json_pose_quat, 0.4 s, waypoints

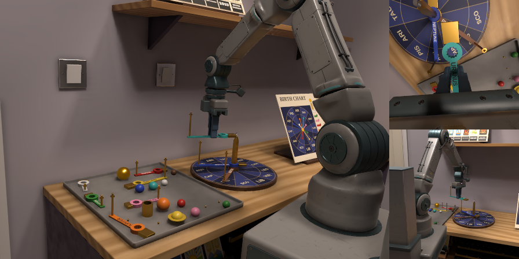R 531 -134 168, 0 0 -100, -87 49 0, 12. Base. Camera -127 722 423, 64 -74 -22, -75 -66 6
{"arm": {"position": [0.531, -0.134, 0.168], "rotation": [0.000, -0.504, 0.864, 0.002], "gripper": 0.012}, "base": [0.000, 0.000, 0.000]}

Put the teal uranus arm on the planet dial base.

{"arm": {"position": [0.535, -0.184, 0.178], "rotation": [0.000, -0.117, 0.993, 0.000], "gripper": 0.000}}
